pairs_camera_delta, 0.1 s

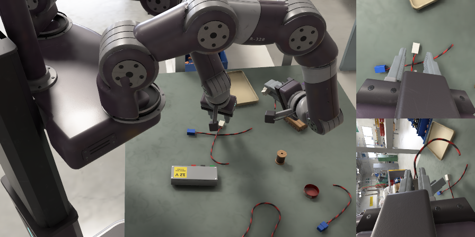R 260 -85 1093, -33 -37 87, 43 76 48, 15. L 132 -8 1231, 15 38 91, 93 26 -27, 38. Base. Camera 908, -1 -72 -69

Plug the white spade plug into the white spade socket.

R: position x=+0 y=+0 z=+0 grip=-8 | L: position x=+3 y=+14 z=+22 rotation rx=+0.0 ry=+0.4 rz=+0.4
